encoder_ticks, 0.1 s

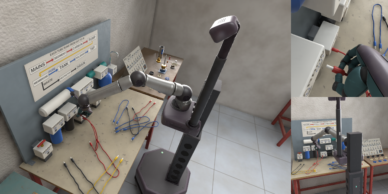R joints -33 71 3 45 -30 65 149, 684 314 177, 36 31 -88, -4 -94 -35, 2, tips 18 35 106, 19 57 107, 6 46 61, -10 44 55, -22 43 50. Torso joints 778. Base. Camera 39 1081 1161, 20 -76 -62, -92 -36 14
1678,2855,2077,2557,1712,2785,3739,2,18,35,106,19,57,107,6,46,61,-10,44,55,-22,43,50,778,0,0,2048

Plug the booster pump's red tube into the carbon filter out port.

1679,2863,2078,2546,1712,2787,3737,0,20,50,98,22,42,97,6,45,62,-10,43,56,-22,42,51,778,0,0,2048
